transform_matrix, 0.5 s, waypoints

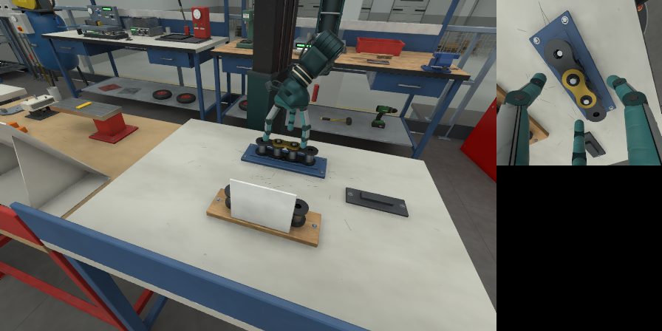R 112 -347 106, 0 0 -100, 74 67 0, 107, tips 0 -67 158, 50 29 160, -52 30 159. Base. Camera 313 -929 441, -40 69 -61, 86 51 2
matrix: -0.672 0.740 0.000 0.112 0.740 0.672 -0.001 -0.347 -0.001 -0.001 -1.000 0.106; gripper: 0.107; thumb: 0.000 -0.067 0.158; index: 0.050 0.029 0.160; middle: -0.052 0.030 0.159
base: 0.000 0.000 0.000

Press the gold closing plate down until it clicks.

matrix: -0.672 0.740 0.001 0.112 0.740 0.672 -0.001 -0.347 -0.002 0.000 -1.000 0.160; gripper: 0.148; thumb: 0.000 -0.084 0.153; index: 0.073 0.042 0.153; middle: -0.073 0.042 0.153
